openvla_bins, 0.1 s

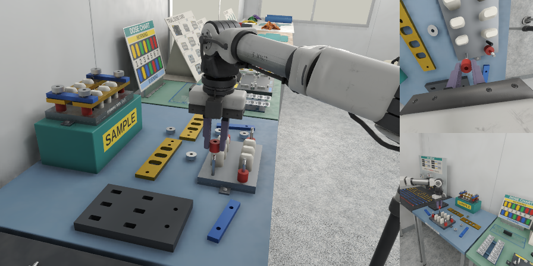R 33 23 706, -4 90 44, 97 14 -21, 23. Base. Camera 429, 4 -90 -44

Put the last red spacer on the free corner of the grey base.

128 130 129 128 128 128 0 128 128 128
